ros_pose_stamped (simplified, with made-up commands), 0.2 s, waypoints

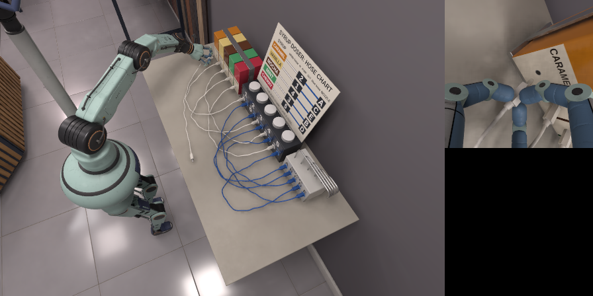R 674 469 47, 74 3 -67, 36 -86 36, 11, tips 0 -15 132, 9 4 131, -13 9 133. Base. Camera 259 -666 1086, 20 45 -87, 91 -40 -1
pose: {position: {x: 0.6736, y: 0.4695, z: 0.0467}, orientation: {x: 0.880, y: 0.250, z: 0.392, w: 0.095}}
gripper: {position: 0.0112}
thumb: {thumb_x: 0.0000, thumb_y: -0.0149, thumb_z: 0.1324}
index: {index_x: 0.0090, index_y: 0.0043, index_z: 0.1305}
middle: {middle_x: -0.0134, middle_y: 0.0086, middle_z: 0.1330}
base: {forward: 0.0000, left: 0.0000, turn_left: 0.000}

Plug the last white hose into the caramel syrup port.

pose: {position: {x: 0.6737, y: 0.4695, z: 0.0465}, orientation: {x: 0.879, y: 0.251, z: 0.393, w: 0.095}}
gripper: {position: 0.0000}
thumb: {thumb_x: 0.0000, thumb_y: -0.0094, thumb_z: 0.1285}
index: {index_x: 0.0099, index_y: 0.0049, index_z: 0.1315}
middle: {middle_x: -0.0088, middle_y: 0.0011, middle_z: 0.1280}
base: {forward: 0.0001, left: -0.0002, turn_left: 0.000}
